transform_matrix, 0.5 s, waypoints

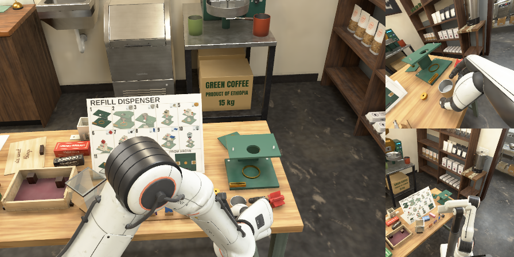R 691 -11 40, 38 68 -63, 87 -50 -1, 48, tips 21 19 176, 22 114 178, 9 62 106, -14 57 94, -30 55 84. Base. Camera 22 -391 940, 61 52 -61, 63 -77 -3
matrix: 0.324 0.865 0.383 0.691 0.537 -0.501 0.679 -0.011 0.779 -0.014 -0.627 0.040; gripper: 0.048; thumb: 0.021 0.019 0.176; index: 0.022 0.114 0.178; middle: 0.009 0.062 0.106; ring: -0.014 0.057 0.094; little: -0.030 0.055 0.084
base: 0.000 0.000 0.000

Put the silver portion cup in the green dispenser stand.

matrix: 0.332 0.857 0.394 0.695 0.536 -0.515 0.669 -0.006 0.776 -0.011 -0.631 0.035; gripper: 0.043; thumb: 0.021 0.023 0.176; index: 0.021 0.110 0.178; middle: 0.009 0.062 0.105; little: -0.030 0.056 0.084
